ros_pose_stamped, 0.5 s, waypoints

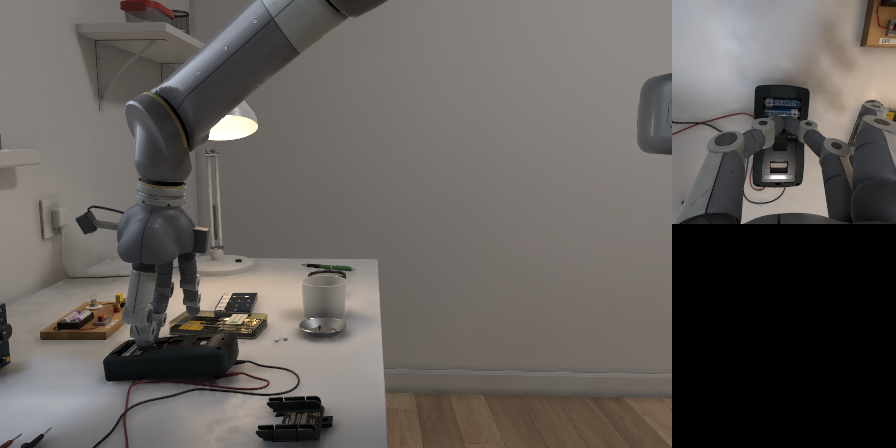R 634 490 56, 16 6 -98, 71 -70 7, 0, tips 0 -12 175, 30 105 172, 0 9 178, -30 106 172. Camera -101 808 313, 74 -66 -15, -66 -75 0
pose: {position: {x: 0.6337, y: 0.4897, z: 0.0564}, orientation: {x: 0.917, y: 0.389, z: 0.087, w: 0.002}}
gripper: {position: 0.0000}
thumb: {thumb_x: 0.0000, thumb_y: -0.0118, thumb_z: 0.1753}
index: {index_x: 0.0303, index_y: 0.1051, index_z: 0.1722}
middle: {middle_x: 0.0000, middle_y: 0.0088, middle_z: 0.1777}
ring: {ring_x: -0.0303, ring_y: 0.1061, ring_z: 0.1716}

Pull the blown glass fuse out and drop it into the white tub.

pose: {position: {x: 0.6308, y: 0.4927, z: 0.0536}, orientation: {x: 0.904, y: 0.400, z: 0.122, w: 0.091}}
thumb: {thumb_x: 0.0000, thumb_y: 0.0189, thumb_z: 0.1568}
index: {index_x: 0.0303, index_y: 0.1088, index_z: 0.1696}
middle: {middle_x: 0.0000, middle_y: -0.0375, middle_z: 0.1442}
ring: {ring_x: -0.0303, ring_y: 0.1076, ring_z: 0.1708}
